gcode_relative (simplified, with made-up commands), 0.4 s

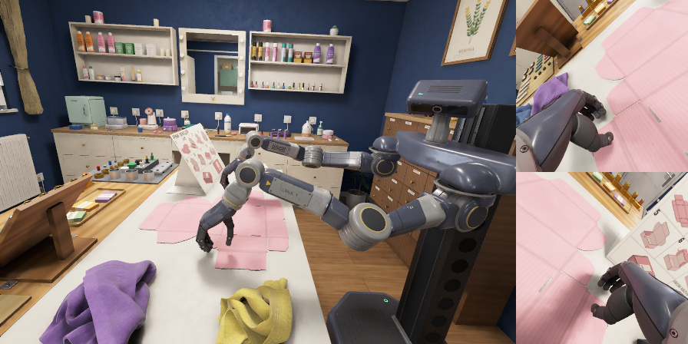R 731 -196 836, -14 0 -99, 99 1 -14, 36, tips 15 22 124, 21 72 125, 4 72 125, -12 73 122, -28 75 109. L 726 213 836, -14 0 -99, -99 -1 14, 36, tips 15 -21 125, 21 -72 125, 4 -72 126, -12 -73 122, -28 -75 109. Base. Camera 625 804 1251, 0 -95 -32, -100 -1 5

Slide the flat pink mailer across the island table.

T1 G91 G1 X0.5 Y0.2 Z-2.5 A0.0 B0.0 C0.0 S36.0
T2 G91 G1 X0.5 Y0.3 Z-1.5 A0.0 B0.0 C0.0 S36.4
